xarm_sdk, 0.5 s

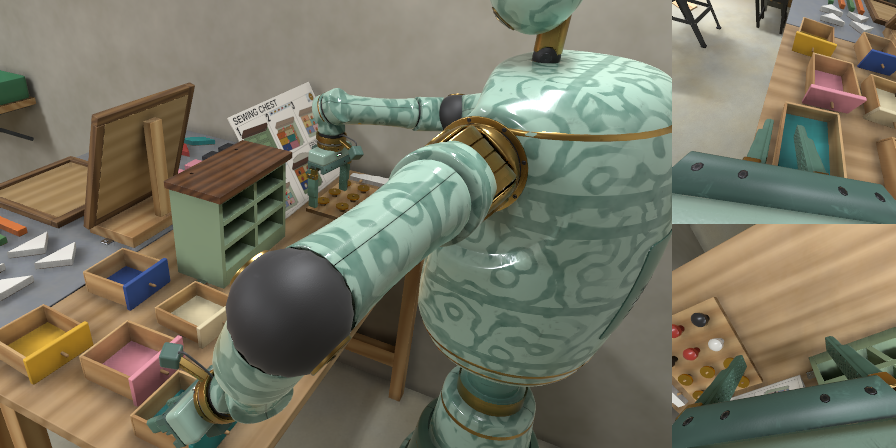R 510 -157 138, 0 0 -100, 0 100 0, 110. L 321 483 86, 74 12 -67, 17 -99 0, 30. Base. Camera -166 798 716, 49 -72 -49, -81 -59 5
right.set_servo_cartesian([509.7, -156.8, 138.2, -180.0, 0.0, 180.0])
right.set_gripper_position(850)
left.set_servo_cartesian([321.1, 482.7, 86.4, 179.7, -48.2, 9.8])
left.set_gripper_position(232)
base.move(0.0, 0.0, 0.0)

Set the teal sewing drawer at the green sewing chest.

right.set_servo_cartesian([509.9, -156.9, 138.1, -180.0, 0.0, 180.0])
left.set_servo_cartesian([320.4, 481.2, 47.4, 179.7, -48.2, 9.8])
base.move(0.0, 0.1, 0.0)
